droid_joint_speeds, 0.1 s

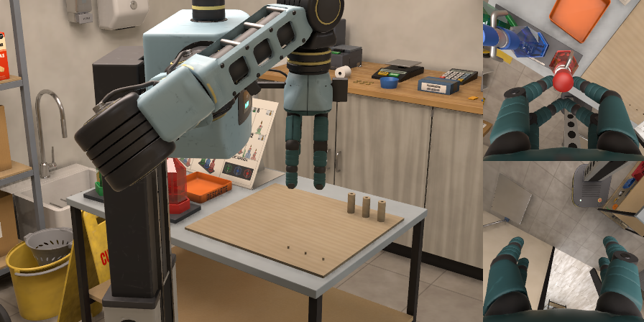R joints 107 104 -69 142 -62 115 134, 240 -340 512, 0 0 -100, 0 100 0, 112, tips 19 -66 131, 19 66 131, -19 66 131, -19 -66 131. L joints -52 4 102 96 51 -100 91, -174 599 276, -3 9 -100, 100 1 -3, 21, tips 18 18 130, 19 -19 131, -19 -4 125, -19 6 126. Torso joints 885. Base. Camera 257 -1265 839, -11 94 -33, 99 11 -1

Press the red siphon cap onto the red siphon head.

[0.00, 0.00, 0.00, 0.00, 0.00, 0.00, -0.01, 0.00, 0.000, 0.000, 0.000, 0.000, 0.000, 0.000, 0.000, 0.000, 0.000, 0.000, 0.000, 0.000, 0.02, -0.01, -0.02, -0.01, -0.02, 0.03, -0.01, 0.95, 0.000, 0.000, 0.000, 0.000, 0.000, 0.000, 0.000, 0.000, 0.000, 0.000, 0.000, 0.000, 0.000, 0.000, 0.000, 0.00]
